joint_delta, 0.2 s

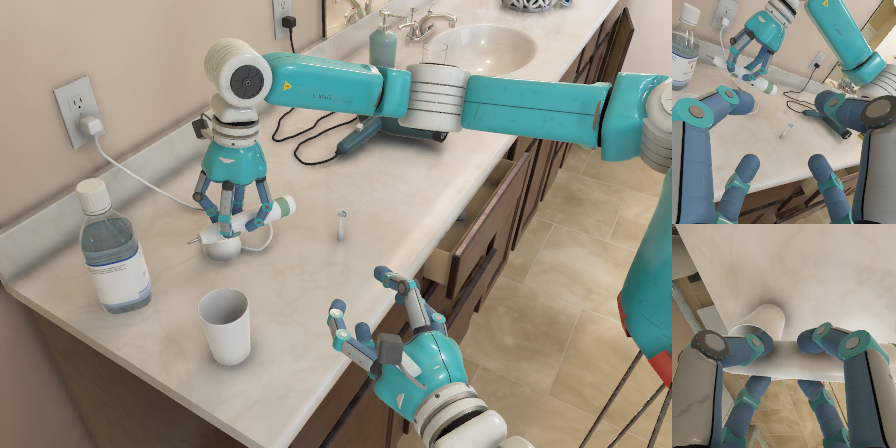R joints 65 54 -34 64 -107 99 31, 592 -406 190, 15 10 -98, -95 27 -12, 31, tips 0 -20 122, 22 0 122, 0 24 122, -24 0 123. L joints 51 16 -44 99 -113 27 -28, 455 -145 266, 23 -97 -1, -24 -7 97, 61, tips 0 37 123, 37 0 123, 0 -37 123, -37 0 123. Torso joints 507. Camera 563 228 691, -14 -76 -63, -98 19 -1

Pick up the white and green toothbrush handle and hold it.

R480516527568508497628485t500527483i463500472m499461471r540501469 L431426527499354454528499t500501500i500500500m500500500r500500500
